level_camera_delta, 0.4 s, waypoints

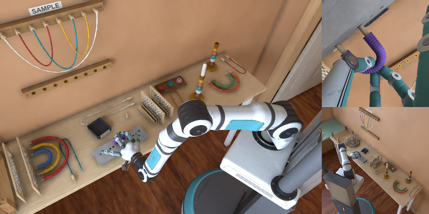R -158 1079 665, -59 12 80, -6 -99 11, 13, tips 0 -15 146, 105 -34 136, 9 11 146, -9 12 146, -105 -34 136. Base. Camera 1178, 3 78 62, 100 -4 0

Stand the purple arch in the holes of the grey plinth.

R500504500500500500496t500502499i503499497m499499499r500498498l501500501
